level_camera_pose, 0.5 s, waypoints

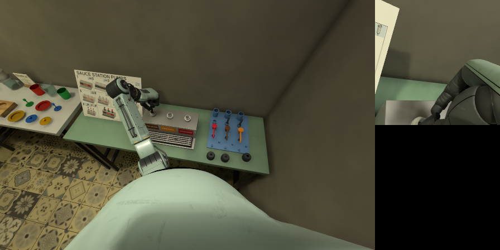R -205 662 570, 0 100 1, 71 -1 70, 1, tips 20 42 149, 21 71 151, 8 54 76, -14 52 67. Base. Head -8 56. Camera 845, 0 83 56, 100 0 0
R449665393500600501571499570001t500500500i500500500m500500500r500500500 B500500500 E500500

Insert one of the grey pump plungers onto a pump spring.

R449665393500600501571499570010t500494500i499505500m500498505r501497507
